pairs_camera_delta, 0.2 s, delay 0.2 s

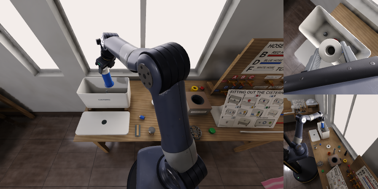R -231 -155 662, -43 34 84, 51 -67 54, 51. Base. Camera 802, 0 -63 -77

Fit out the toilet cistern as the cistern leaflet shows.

position x=-48 y=+17 z=+61 rotation rx=-0.1 ry=-1.0 rz=-0.5 grip=-13
